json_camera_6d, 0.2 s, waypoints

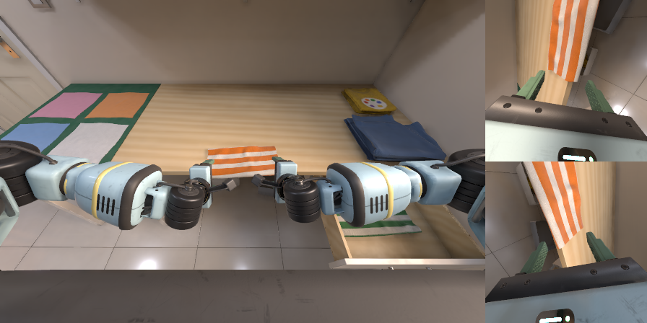R 110 33 545, -7 -23 97, 0 -97 -23, 76. L -104 44 534, 7 -22 97, 0 97 22, 78. Base. Head 0 52. Camera 1302, 0 -62 -78
{"right": {"position": [0.110, 0.033, 0.545], "rotation": [-0.997, 0.016, -0.072, 0.001, -0.973, -0.232], "gripper": 0.076}, "left": {"position": [-0.104, 0.044, 0.534], "rotation": [0.998, 0.018, -0.068, -0.002, 0.975, 0.223], "gripper": 0.078}, "base": [0.000, 0.000, 0.000], "head": [0.000, 0.899]}

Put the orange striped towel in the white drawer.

{"right": {"position": [0.110, 0.034, 0.545], "rotation": [-0.997, 0.016, -0.072, 0.002, -0.972, -0.237], "gripper": 0.079}, "left": {"position": [-0.104, 0.045, 0.534], "rotation": [0.998, 0.017, -0.067, -0.002, 0.974, 0.227], "gripper": 0.078}, "base": [0.000, 0.000, 0.000], "head": [-0.001, 0.899]}
